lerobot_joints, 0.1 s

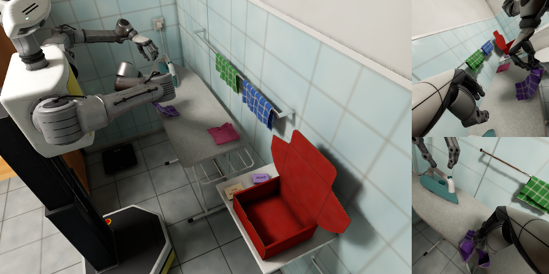R joints 85 -11 -95 90 37 -80 122, 428 365 181, -3 17 -98, 98 18 0, 0, tips 17 42 135, 24 54 136, 7 53 136, -11 51 131. L joints -8 83 -8 75 -32 62 86, 502 591 263, 22 -26 -94, -60 72 -34, 33, tips 15 -26 134, 25 -75 136, 7 -75 135, -11 -76 132. Torso joints 897. Base. Camera 283 -881 999, 24 67 -70, 92 -39 -6
{"right_j1.pos": 84.6, "right_j2.pos": -11.5, "right_j3.pos": -95.0, "right_j4.pos": 89.6, "right_j5.pos": 37.4, "right_j6.pos": -80.2, "right_j7.pos": 122.5, "right_grip.pos": 0, "right_thumb_x.pos": 17.1, "right_thumb_y.pos": 42.1, "right_thumb_z.pos": 134.9, "right_index_x.pos": 24.2, "right_index_y.pos": 54.4, "right_index_z.pos": 135.8, "right_middle_x.pos": 6.5, "right_middle_y.pos": 53.1, "right_middle_z.pos": 136.3, "right_ring_x.pos": -11.3, "right_ring_y.pos": 51.1, "right_ring_z.pos": 130.9, "left_j1.pos": -8.1, "left_j2.pos": 83.0, "left_j3.pos": -7.9, "left_j4.pos": 74.5, "left_j5.pos": -31.6, "left_j6.pos": 61.8, "left_j7.pos": 86.2, "left_grip.pos": 32, "left_thumb_x.pos": 14.6, "left_thumb_y.pos": -26.1, "left_thumb_z.pos": 134.0, "left_index_x.pos": 24.8, "left_index_y.pos": -75.1, "left_index_z.pos": 135.5, "left_middle_x.pos": 6.7, "left_middle_y.pos": -75.3, "left_middle_z.pos": 135.5, "left_ring_x.pos": -11.3, "left_ring_y.pos": -75.8, "left_ring_z.pos": 131.5, "t1.pos": 897.4, "forward.pos": 0.0, "left.pos": 0.0, "turn_left.pos": 0.0}

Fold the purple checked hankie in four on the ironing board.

{"right_j1.pos": 83.9, "right_j2.pos": -11.6, "right_j3.pos": -94.9, "right_j4.pos": 90.9, "right_j5.pos": 37.5, "right_j6.pos": -82.0, "right_j7.pos": 123.9, "right_grip.pos": 0, "right_thumb_x.pos": 20.1, "right_thumb_y.pos": 65.9, "right_thumb_z.pos": 124.9, "right_index_x.pos": 21.2, "right_index_y.pos": 39.3, "right_index_z.pos": 129.3, "right_middle_x.pos": 5.8, "right_middle_y.pos": 44.6, "right_middle_z.pos": 131.9, "right_ring_x.pos": -11.3, "right_ring_y.pos": 51.1, "right_ring_z.pos": 130.9, "left_j1.pos": -8.1, "left_j2.pos": 83.0, "left_j3.pos": -8.0, "left_j4.pos": 74.5, "left_j5.pos": -31.6, "left_j6.pos": 61.8, "left_j7.pos": 86.2, "left_grip.pos": 32, "left_thumb_x.pos": 14.8, "left_thumb_y.pos": -25.5, "left_thumb_z.pos": 134.0, "left_index_x.pos": 24.8, "left_index_y.pos": -75.2, "left_index_z.pos": 135.5, "left_middle_x.pos": 6.7, "left_middle_y.pos": -75.3, "left_middle_z.pos": 135.5, "left_ring_x.pos": -11.3, "left_ring_y.pos": -75.8, "left_ring_z.pos": 131.5, "t1.pos": 897.4, "forward.pos": 0.0, "left.pos": 0.0, "turn_left.pos": 0.0}
